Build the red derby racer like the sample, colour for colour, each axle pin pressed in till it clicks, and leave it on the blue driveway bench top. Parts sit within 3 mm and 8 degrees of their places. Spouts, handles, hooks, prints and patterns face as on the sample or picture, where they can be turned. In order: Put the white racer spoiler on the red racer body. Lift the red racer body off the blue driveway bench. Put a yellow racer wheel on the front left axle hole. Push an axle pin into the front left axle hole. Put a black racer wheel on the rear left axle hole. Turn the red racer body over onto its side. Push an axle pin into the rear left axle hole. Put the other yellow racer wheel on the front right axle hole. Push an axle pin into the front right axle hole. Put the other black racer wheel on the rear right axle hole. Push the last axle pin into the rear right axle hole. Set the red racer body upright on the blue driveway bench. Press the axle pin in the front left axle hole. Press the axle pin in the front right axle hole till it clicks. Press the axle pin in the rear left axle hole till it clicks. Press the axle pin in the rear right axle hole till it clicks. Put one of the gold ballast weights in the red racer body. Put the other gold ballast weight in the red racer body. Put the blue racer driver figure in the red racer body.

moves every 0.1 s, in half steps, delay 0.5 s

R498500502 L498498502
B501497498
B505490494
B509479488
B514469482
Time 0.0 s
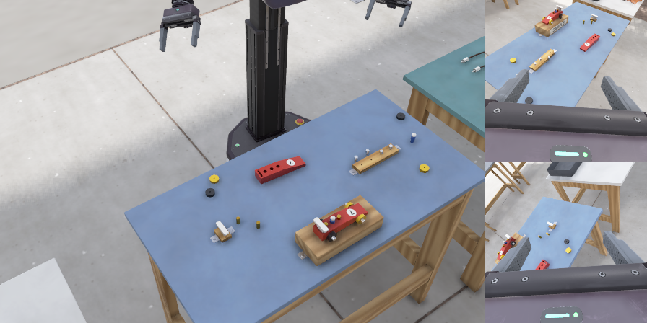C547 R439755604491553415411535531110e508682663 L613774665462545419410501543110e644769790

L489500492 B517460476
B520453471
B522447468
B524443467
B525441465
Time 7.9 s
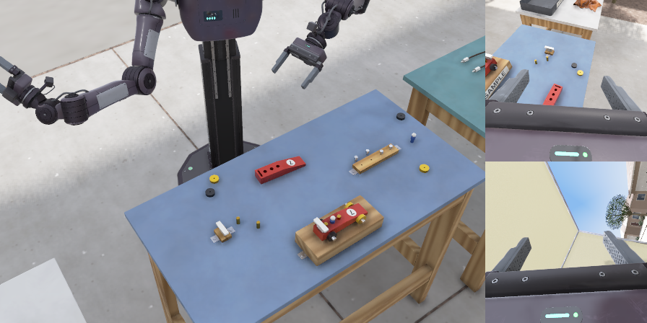C547 R308745564427435523447574541110e400795616 L525774587439546435427501568110e593770697

R697508353525424534500
R708508370524422528500
R707514393525422527500
R698520416528422523500e495462458
R687524433534426521500e498462460
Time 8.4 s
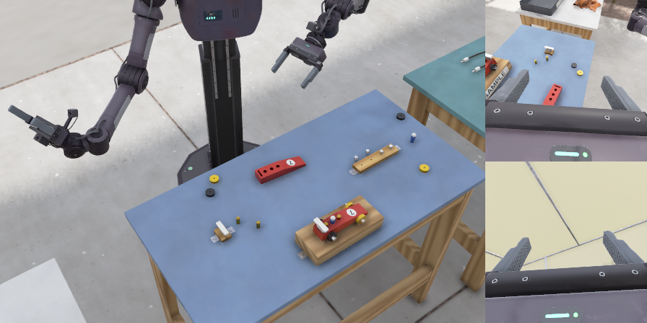C547 R343762528472412462415504553110e391800626 L524774587439546435427501568110e593769697

R678528446541432518500
R673532455549438513500
R671536461559446513500
R668540468565454517500
R659546479569464520500
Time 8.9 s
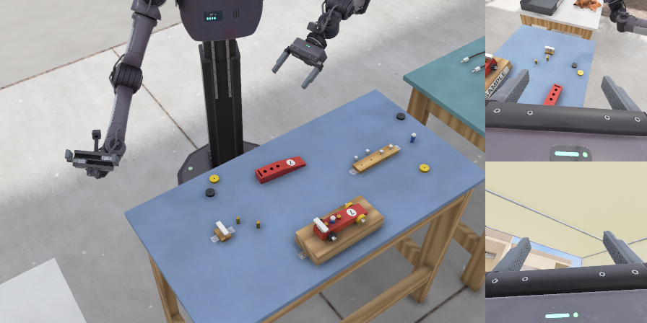C547 R398769497531425442405476481110e390791616 L525774587439545435427501568110e593769697

R640550488565474522500
R618550500559484523500
R598548508554492527500e516466472
R578552516549496528500e514464476
R557552519542500528500e516466477
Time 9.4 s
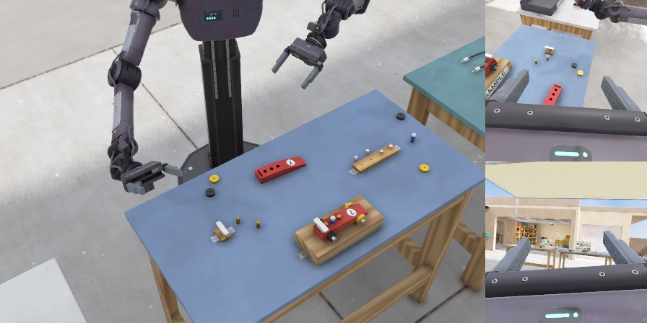C547 R445782485570465438432490428110e392781606 L525774587439545435427501568110e593769698

R543554522536504529500e517470478
R529552522530506530500e518472481
R519546522528508531500e518472483
R507542522524510528500e517474485
R498536521518512527500e514476486
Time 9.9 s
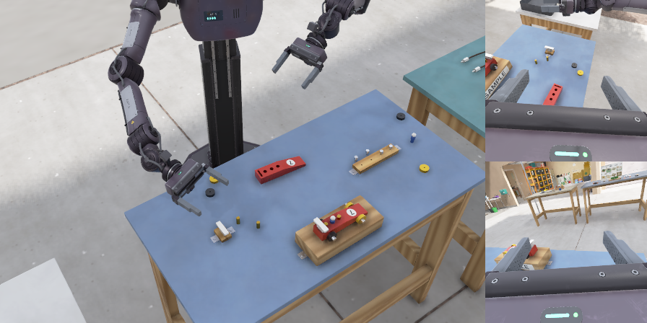C547 R473798486579515441439516423110e395773600 L525774587439545435427501568110e593770698

R493530517514512526500
R487526515512510525500
R486522514510510521500
R482518512507510519500e511480491
R483512510505508518500e512484493
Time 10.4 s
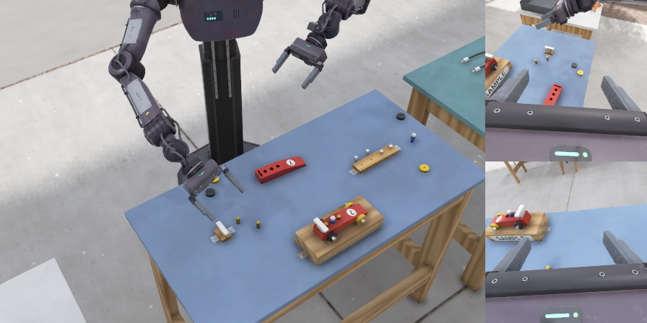C547 R479812492565552444428517433110e398766597 L525774587439545435427501568110e593770697

R483508508503508514500e512488493
R486508507502506511500
R487504506502504508500
R492502504501504506500
R495500504
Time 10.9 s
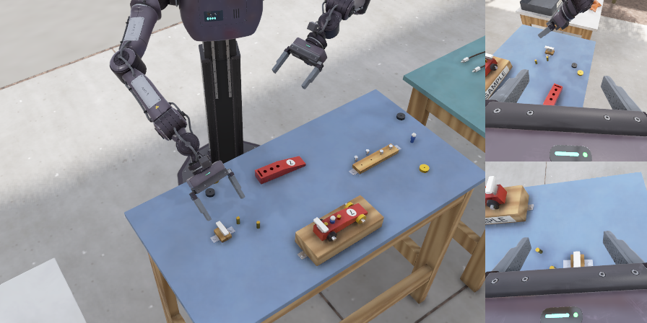C547 R476819495546569444419506441110e400762595 L525774587439545435427501568110e593770698

hold
hold
hold
hold
R498498503
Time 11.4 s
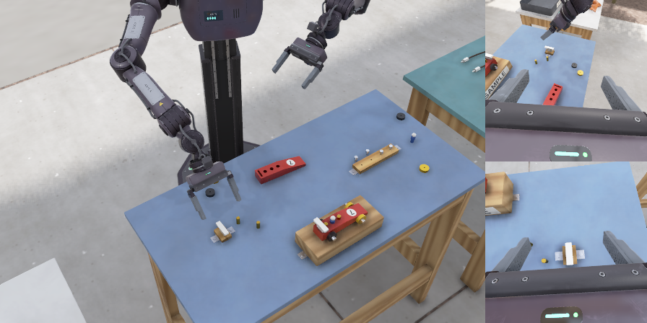C547 R473821496537573443416500446110e400761594 L525774587439545435427501568110e593770698

R497496505
R494496506
R495498504
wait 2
R499490502
R498486503500500500460
R498504503500500500460
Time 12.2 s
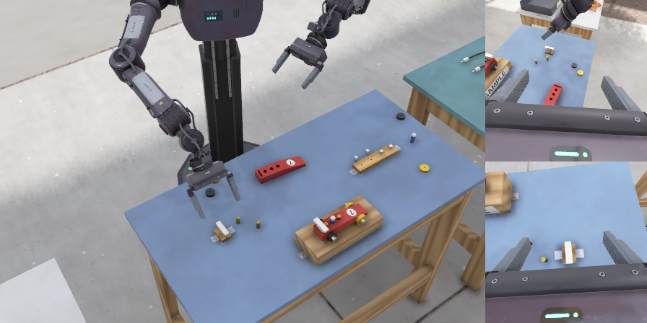C547 R473821496537573443416500446110e399761594 L525774587439545435427501568110e593770698

R499532502500500500460
R499558502500500500460
R499570502500500500460
R499568504500500500460
R498554503499500502463
R498536503
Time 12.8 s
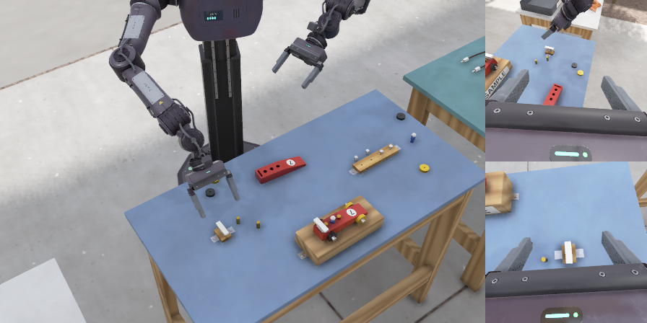C547 R473823496537574443416500446091e400761594 L525774587439545435427501568110e593770698

R498518503
R498508503
hold
hold
R496498502
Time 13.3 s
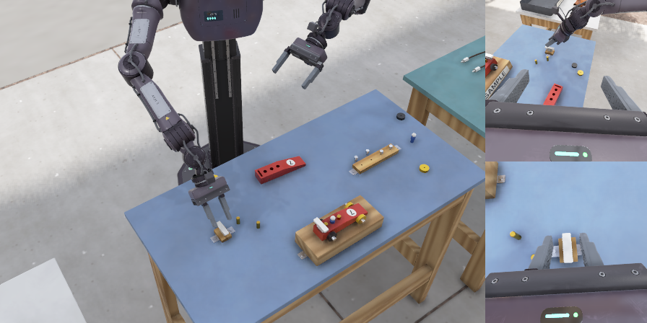C547 R473839496536574443416499445032e406767596 L525774587439545435427501568110e593770698

R496500502
R497508501499500497500
R497516501
R498520503
R499518504
R498512503
hold
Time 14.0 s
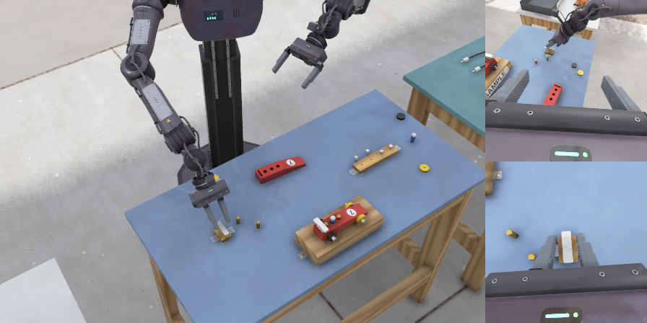C547 R473841496536574443416500446032e407768596 L525774587439545435427501568110e593770698

hold
R498496503500500500494
hold
hold
hold
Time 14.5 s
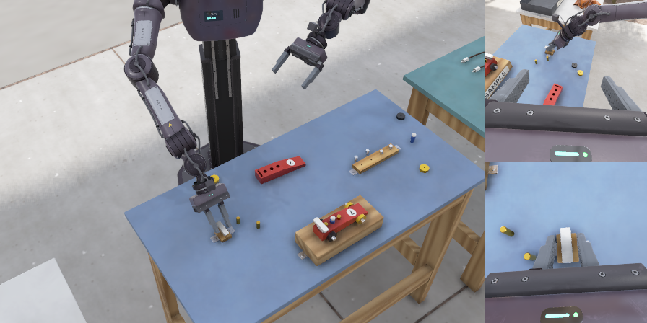C547 R473846496537573443416500446032e409770596 L525774587439545435427501568110e593769698

hold
R498498503498500499494
hold
R496498502500500500494
hold
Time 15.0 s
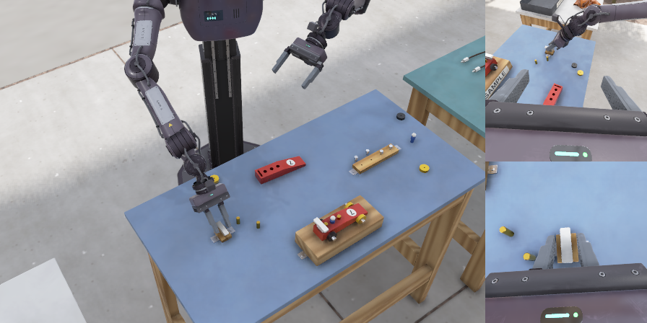C547 R473846496537574443416500446026e409770596 L525774587439545435427501568110e593770698

R498498503500500500494
hold
hold
hold
hold
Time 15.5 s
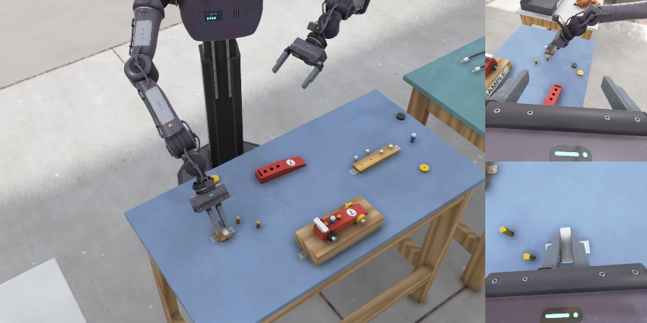C547 R473846496537573443416500445015e409770596 L525774587439545435427501568110e593770698

R498488503
R496474502
R496458502
R498450506
R506446523
R516450544501502498500
R526466568501504498500
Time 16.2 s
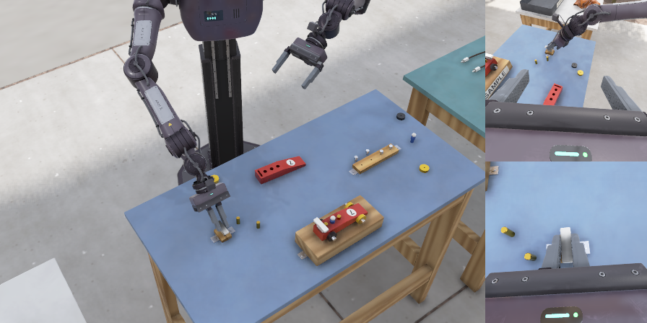C547 R473843496537573443416500446015e407769596 L525774587439545435427501568110e593770698

R536482587500504500500
R540490592500504500500
R540492592500504500500
R539498593500506500500
R539502593500506500500
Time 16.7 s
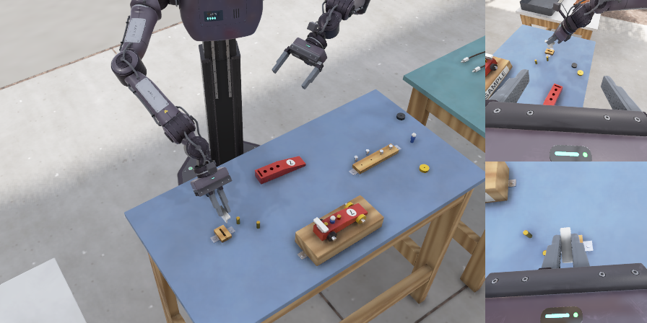C547 R477831505537573443415501447015e397766597 L525774587439545435427501569110e593770698

R538506591500504500500
R537510588500504500500
R531518579500504500500
R525522563500504500500
R515522539
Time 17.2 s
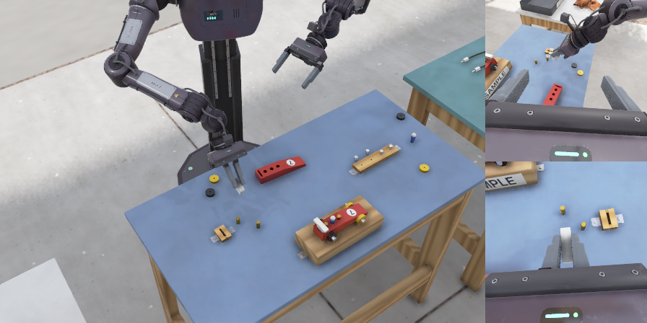C547 R488830530533573441413500451015e392771600 L525774587439545435427501569110e593769697

R507520522
R500510507501500498500
hold
R497498501
hold
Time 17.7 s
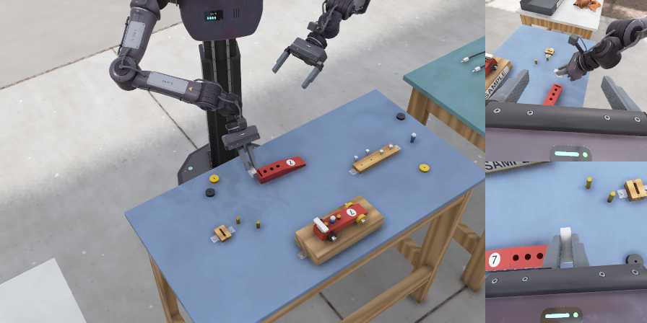C547 R496835549531573439411500454015e395776602 L525774587439545435427501568110e593769697

R501498503
R506498506
R513500509
R525502517499500502500
R533502520
R522504514
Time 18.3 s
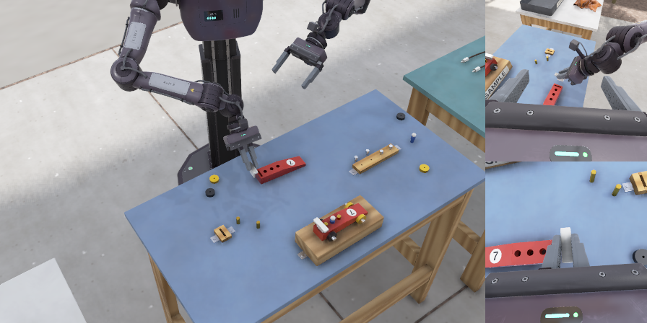C547 R497836550532573440411501454015e396777603 L525774587439545435427501568110e593769697

R506506506
R496508502
R496508502
R497508501
R499508502
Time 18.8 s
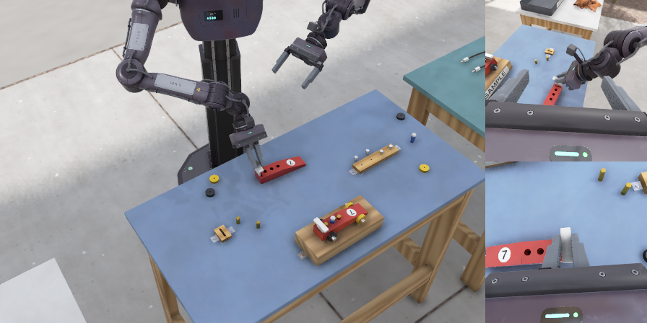C547 R503837553531573439411500454015e401779602 L525774587439545435427501568110e593769697

R499506502
hold
hold
R496506502
R496510502
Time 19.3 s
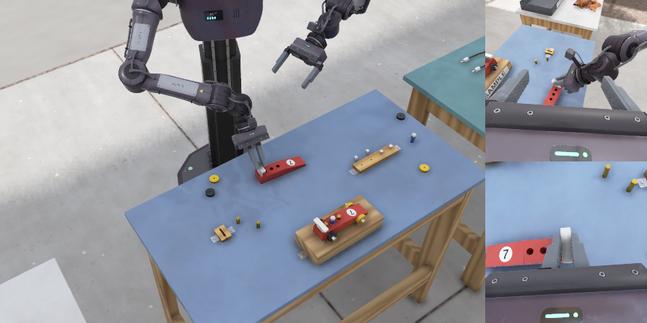C547 R503840553531573439411500454015e401779602 L525774587439545435427501569110e593769697

R499514502
R499516502
R497516501
R496516502
hold
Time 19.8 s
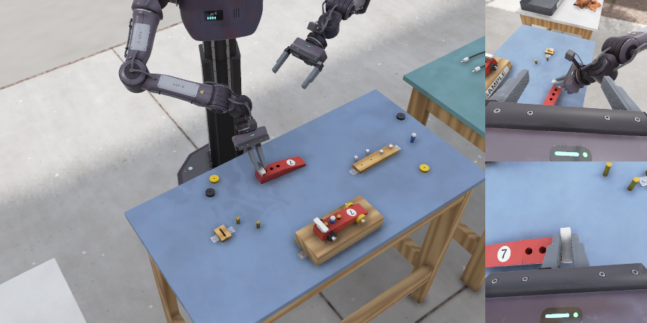C547 R503841553531573439411500454015e401779602 L525774587439545435427501568110e593769697

hold
R496512502
R496508502
R496504502
R496500502
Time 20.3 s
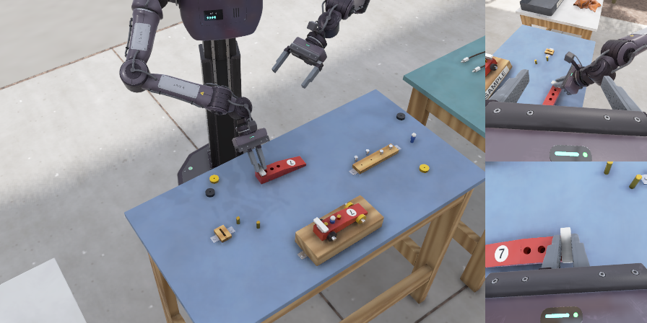C547 R503842553531573439411500454015e402779602 L525774588439545435427501568110e593769697

hold
hold
R496500502500500500510
R496500502500500500509
hold
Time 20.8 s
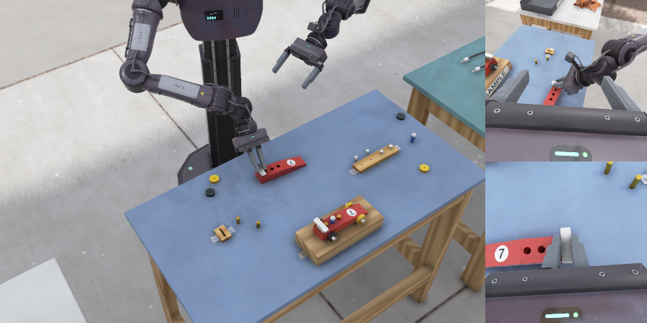C547 R503842553531573439411500454015e402779602 L525774587439545435427501568110e593769697

hold
hold
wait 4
R499498502
R501492503
R499482502
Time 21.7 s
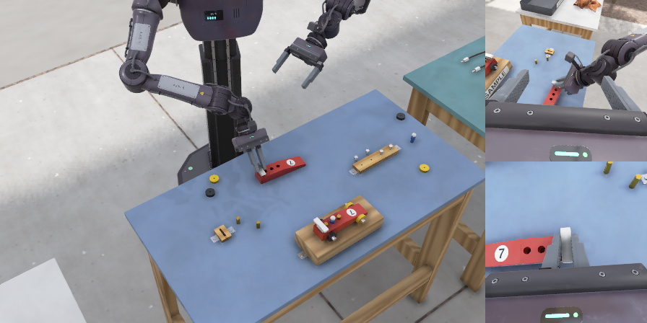C547 R503842553531573439411500454015e402779602 L525774587439545435427501568110e593769697

R501474503500494500500
R502472504501482503500
R508474506502474504500
R510480507502470504500
R512486508501466506540
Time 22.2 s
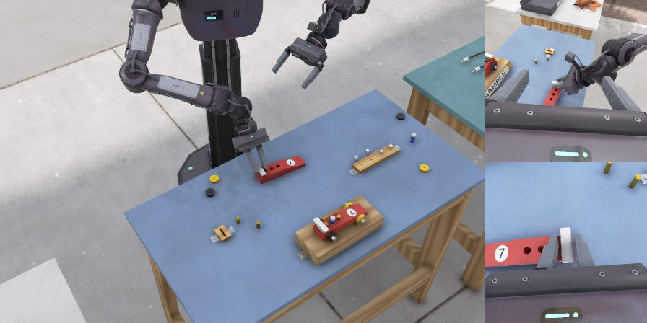C547 R503841553531573439411500454024e401779602 L525774587439545435427501568110e593769697

R513492509501466506540
R513498509502466504540
R513498509502466504540
R512500511502466504540
R514500512502466504531
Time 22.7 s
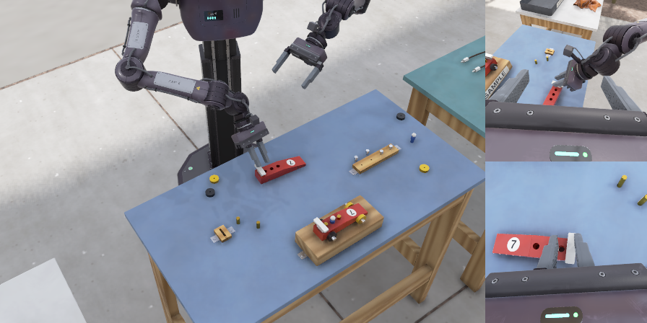C547 R506835554542575449425497434024e399774600 L525774587439545435427501568110e593769697

R514502512502466504500
R512502511501466506500
R512504511501466506500
R512502511502466504500
R511504512502466504500
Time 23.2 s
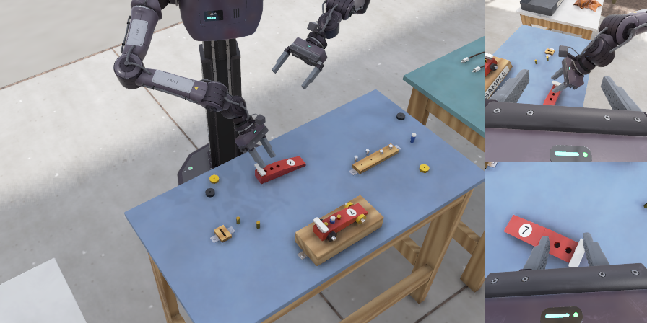C547 R510835557553578467451496413063e400770598 L525774587439545435427501568110e593769697

R509504511501466506500
R512504511501466503500
R512504511502466504500
R509506511501466506500
R509506511501466506500
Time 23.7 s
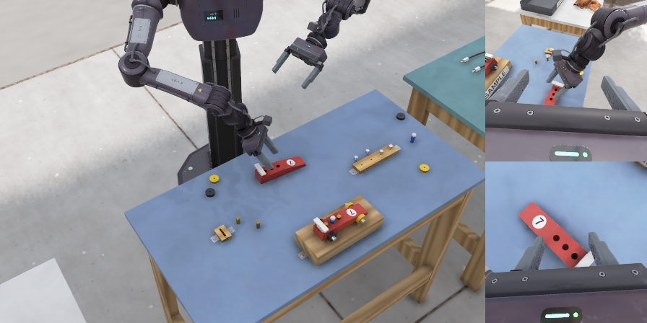C547 R514837559557581486482496402066e406766595 L525774587439545435427501568110e593769697

R508508513501466506500
R509508511502466504500
R508510510502468504500
R506510509499472504500
R504510508501478503500
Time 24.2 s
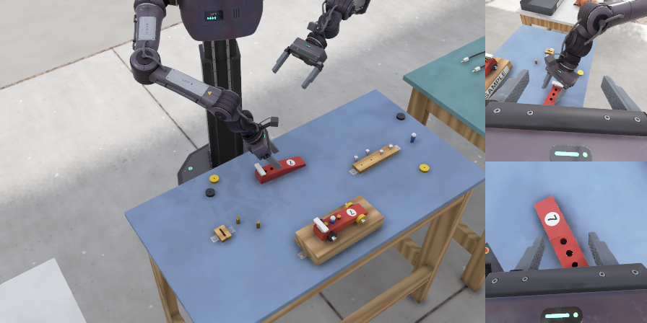C547 R518839562554584506516497401066e417761593 L525774587439545435427501568110e593769697

R501508506501486503500
R498504503499492502500
R495500504500498500500
hold
hold
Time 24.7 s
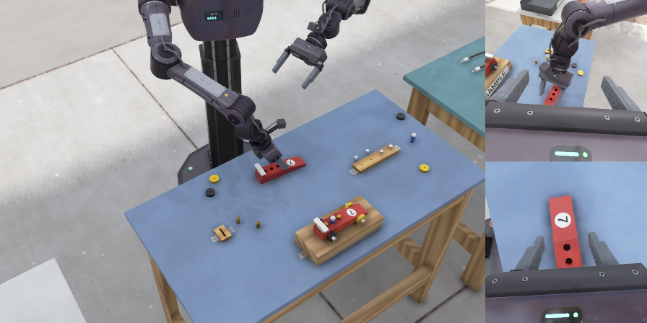C547 R521842564547586522543500410066e432757594 L525774587439545435427501568110e593769697

hold
R499510504
R499522504
R498532503
R498536503
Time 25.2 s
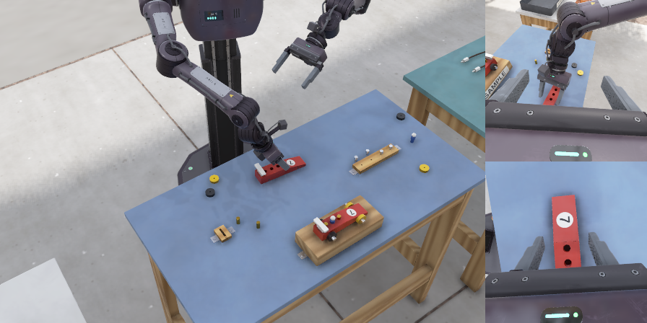C547 R521843564546586523546500411066e434757594 L525774587439545435427501569110e593769697

R495534504
R496524502
hold
R498500503
R498498503
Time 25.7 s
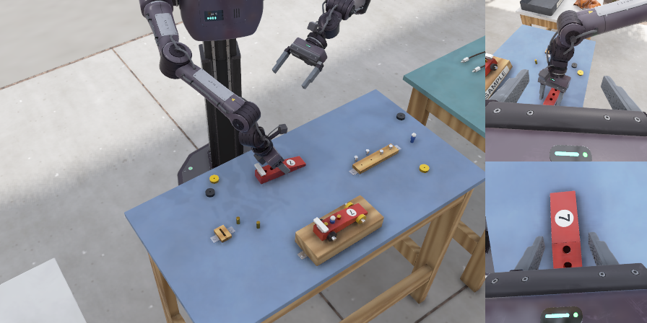C547 R521850564546586524546500411066e438760596 L525774587439545435427501568110e593769697

R498498503500500500460
R497498505500500500460
R497498505500500500460
R496498502
hold
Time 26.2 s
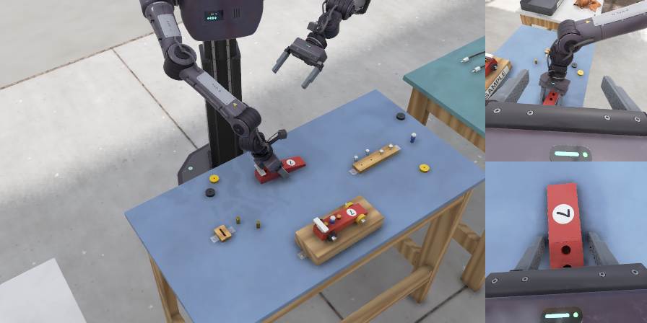C547 R521853564546586523546500411066e440762598 L525774587439545435427501568110e593769697

R498496503500500500460
R497496505498500499460
R495498504498500499490
R496498502500500500490
R496498502500500500490
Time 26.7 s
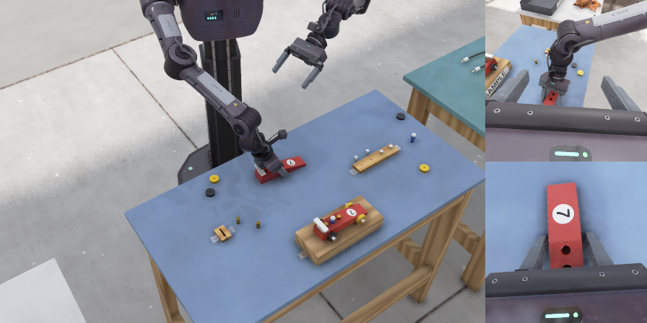C547 R521853564546586524546500411044e440762598 L525774587439545435427501568110e593769697

hold
hold
hold
hold
R498486503
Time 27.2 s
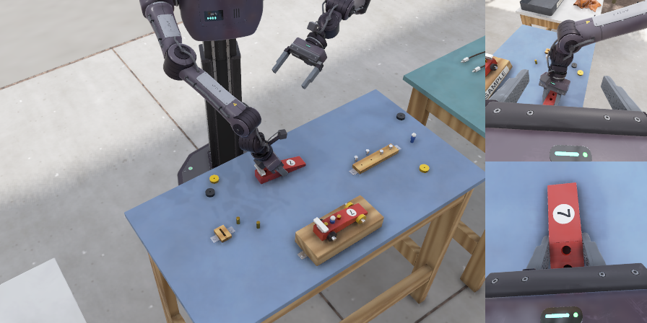C547 R521853564546586523546500411044e440762598 L525774587439545435427501568110e593769697

R495474504501502498500
R483458503509508494500
R472450505515516488500
R463452504517520485500
R461460505521522483500
R461468505521524483500
R462472503521524483500
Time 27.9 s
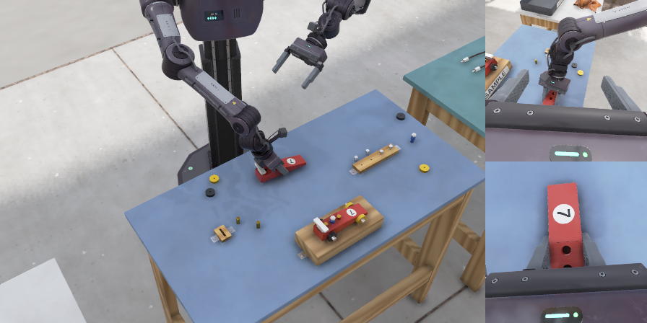C547 R521850565547585524545500410044e434760595 L525774587439545435427501568110e593769697

R462476503523524484500
R462478503523524484500e441536520
R460480502521524483500e439538526
R460482502521524483500e439530529
R461480500521524483500
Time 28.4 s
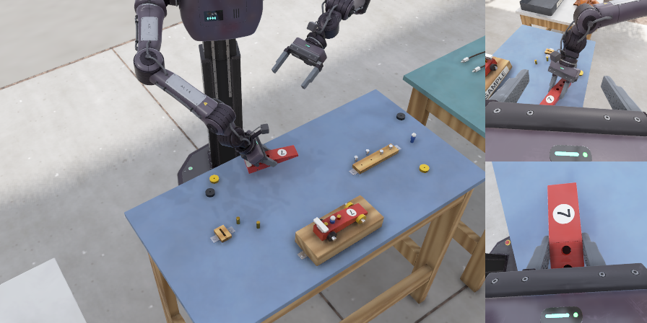C547 R511839565564573526526512404044e410765594 L525774587439545435427501569110e593769697

R461482500521524483500
R461482500521524480500
R460482499522524481500
R458482501521524483500
R460482499521524483500
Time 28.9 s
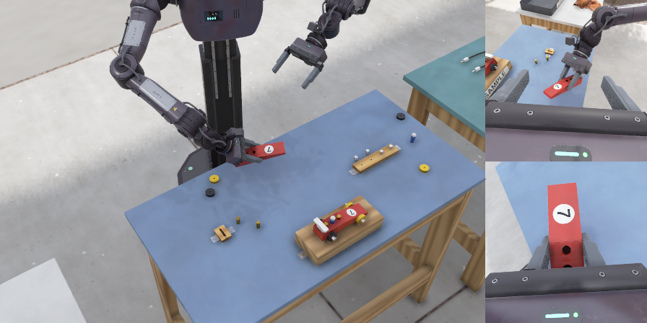C547 R501834565580556523506530405044e392774602 L525774587439545435427501569110e593770697

R460482499521524483500
R460482499521524483500
R458484498521526483500
R458484498521526483500
R458482498521524483500
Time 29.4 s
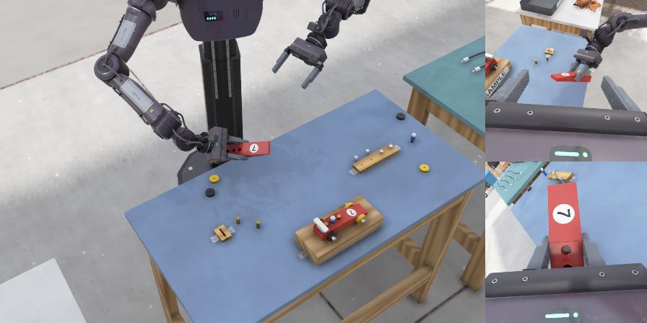C547 R490829564592538512491550414044e377780614 L525774587439545435427501569110e593770697

R459482497521524483500
R459484497521524483500
R458484498519524482500
R458484498519524482500
R456484497521524483500
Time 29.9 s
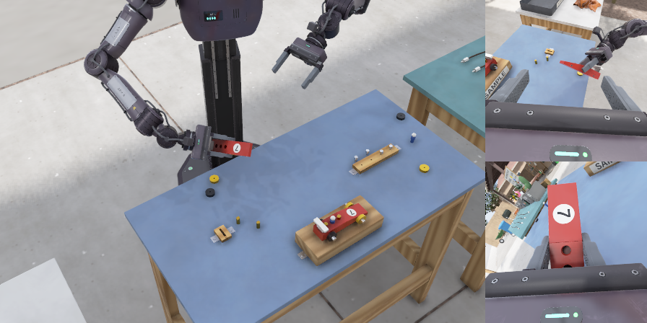C547 R478825563597522495481568430044e366784628 L525774587439545435427501569110e593769697

R456484497521524483500
R456486497521526483500
R456486497521526483500
R456486497520524485500
R456486497520524485500
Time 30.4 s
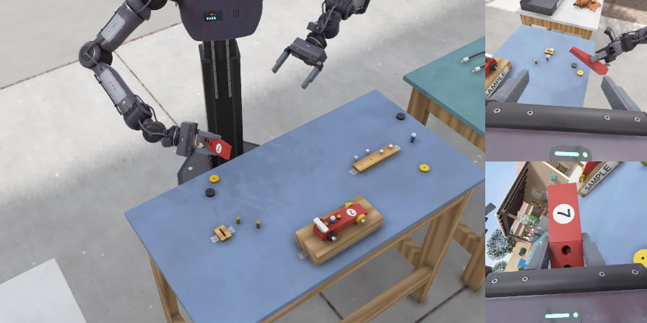C547 R467820562597509475480584450044e359785642 L525774587439545435427501569110e593769697

R456486497521524483500
R455486496521524483500
R456486497521524483500
R459488497518524483500
R463490497516520487500e502502537
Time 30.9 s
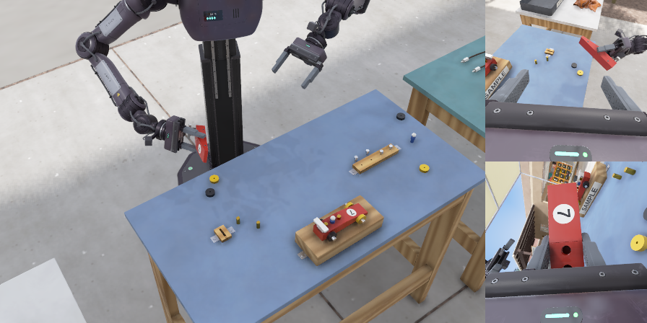C547 R454817560589502454484595473044e354784655 L525774587439545435427501569110e593769697

R474492499511514491500e502502526
R484494502506510494500
R492496502
R497498501501500498500
hold
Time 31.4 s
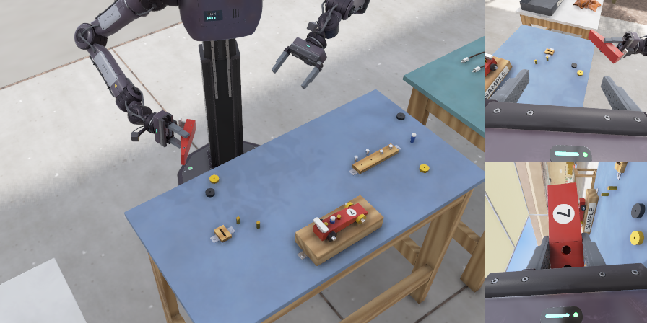C547 R442814559576500435496600495044e353782666 L525774587439545435427501569110e593769697

R501498503
hold
hold
R501498503
R502500504
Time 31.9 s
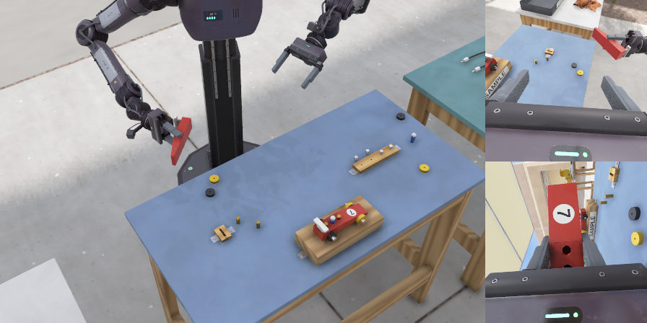C547 R439813558572500431500600500044e353782668 L525774587439545435427501568110e593769697

hold
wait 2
L491506499
L483516493501498498500
L471528485505496496500
L462538482508494496500e521462458
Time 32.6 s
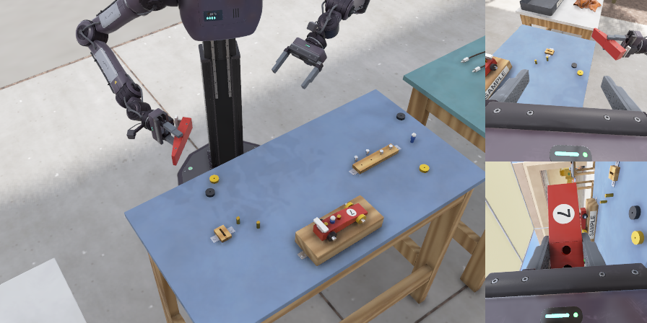C547 R439813559572500431500600500044e353782668 L525774587439545435427501568110e593769697

L460546478508492496500e504508445
L456548475506494494500e481556434
L449548475506494494500e470572429
L441556473509492494500e460574423
R499498502 L435564468511492495460e448574419
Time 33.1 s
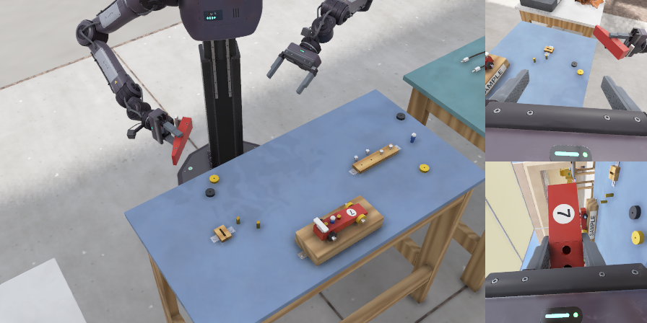C547 R439813559572500431500600500044e353782668 L519780584442549435425500566110e597763692

L431566466509492494460e439568425
L430566468510492492460e435558432
L432566469510492492460e433550438
L433566467510492492460
L434566465509490494471
